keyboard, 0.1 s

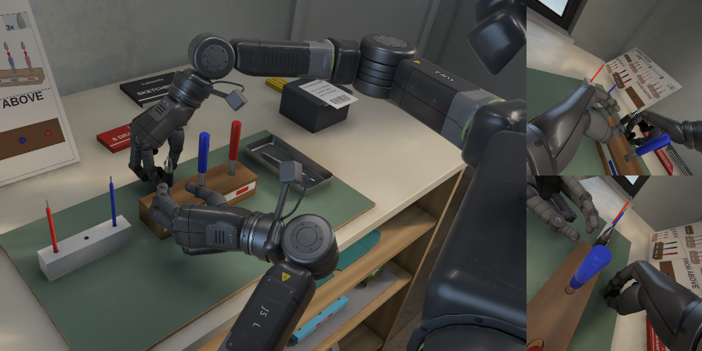R -117 537 690, 0 100 1, -78 0 -63, 9, tips 14 33 125, 25 55 126, 7 59 125, -10 40 66, -21 39 59. L -70 477 577, -48 21 86, 87 1 49, 25, tips 15 -26 125, 23 -67 126, 7 -67 126, -10 -40 66, -21 -39 60. Base. Camera 1376, 7 60 80, 99 -12 0

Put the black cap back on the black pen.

R> r1 x9 thumb 0 4 -2 index 0 -2 -1 middle 0 -2 -1 ring 0 0 -1 little 0 0 -1
